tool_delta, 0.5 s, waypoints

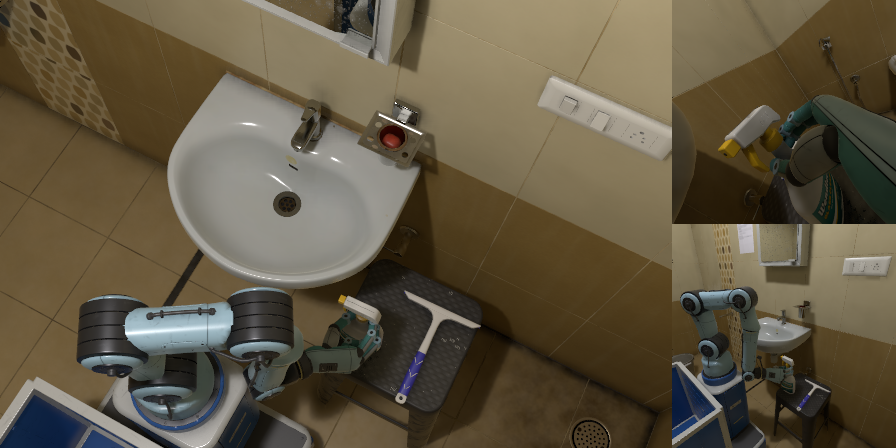R 86 1827 518, 45 31 84, 89 -11 -44, 23, tips 18 35 148, 28 75 149, 8 76 149, -12 49 68, -26 49 61. Camera 2456, 1 93 38, 100 -1 0

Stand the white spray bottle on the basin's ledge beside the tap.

R558519459500500500485t503527490i498486495m499485494r500502499l500501499
